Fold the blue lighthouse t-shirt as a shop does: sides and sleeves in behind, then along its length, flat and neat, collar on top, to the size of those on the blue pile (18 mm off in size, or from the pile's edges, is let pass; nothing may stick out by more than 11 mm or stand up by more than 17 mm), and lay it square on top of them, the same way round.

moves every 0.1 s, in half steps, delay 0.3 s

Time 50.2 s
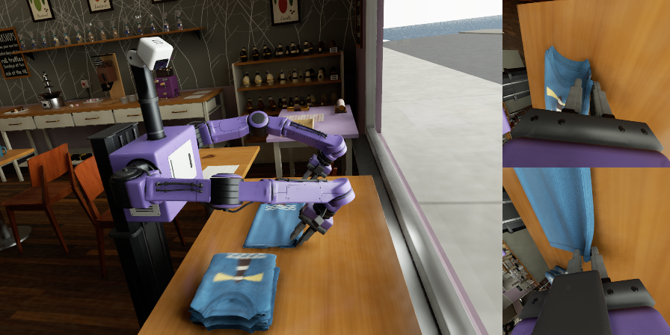C521 R520655484439578513576562484021e473594460 L542655590439578513576562484020e499586606

R518474496497500486500 L518476496497500486500e495482518
R518474496498500483500e494478473 L517474495496500484500
R516472496498500483500e491476470 L516472496496500484500
R514472497496500482500e491478467 L514472497496500482500
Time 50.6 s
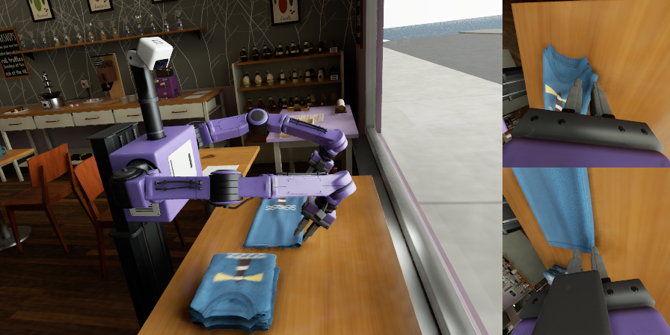C521 R523652484444582512580557483021e473592460 L545652590444582512580557483020e499584607

R511472497496500482500 L513472496496500482500
R510476499496500484500 L510474499496500482500
R507478499497500486500 L507478499497500486500
R504484499499500490500 L504484499499500490500
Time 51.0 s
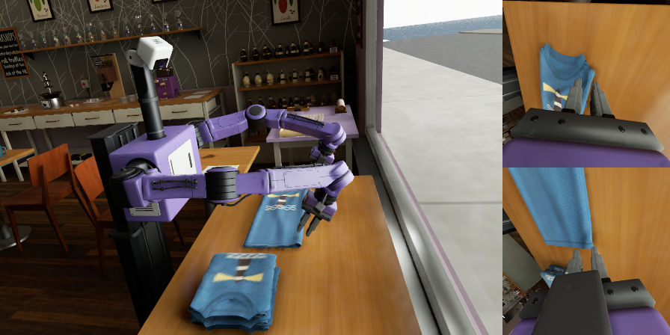C521 R526647483452587510586549482021e472588456 L548647589452587510586549482020e498581611

R504490499499500493500 L501490499497500494500
R501496499
L500498500
L500500500500500500500
